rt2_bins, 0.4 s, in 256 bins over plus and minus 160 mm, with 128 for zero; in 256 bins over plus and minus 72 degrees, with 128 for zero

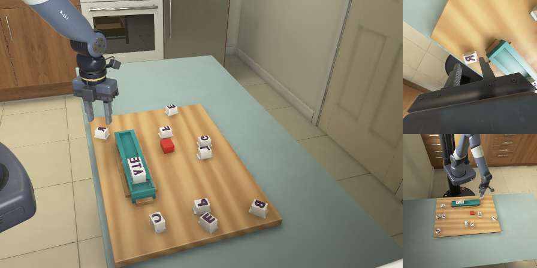R 419 83 85, 1 0 -100, 55 -83 0, 44. Base. Camera 25 -729 623, 59 59 -56, 73 -68 5

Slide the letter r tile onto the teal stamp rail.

0 128 127 125 128 128 128 153 128 128 128
